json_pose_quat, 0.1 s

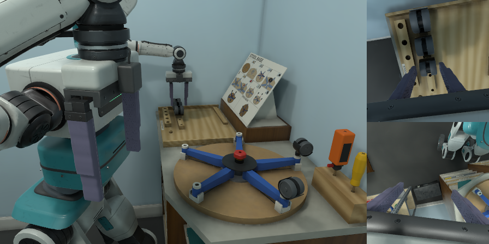R 300 -330 1122, 0 0 -100, 0 100 0, 128. L 165 651 884, 0 0 -100, 94 34 0, 60. Base. Camera 481 -667 1350, -20 90 -39, 98 22 0
{"right": {"position": [0.300, -0.330, 1.122], "rotation": [0.000, 0.000, -1.000, 0.000], "gripper": 0.128}, "left": {"position": [0.165, 0.651, 0.884], "rotation": [0.003, -0.576, -0.817, 0.000], "gripper": 0.060}, "base": [0.000, 0.000, 0.000]}

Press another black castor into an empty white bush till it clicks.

{"left": {"position": [0.165, 0.651, 0.864], "rotation": [0.003, -0.576, -0.817, -0.001]}}
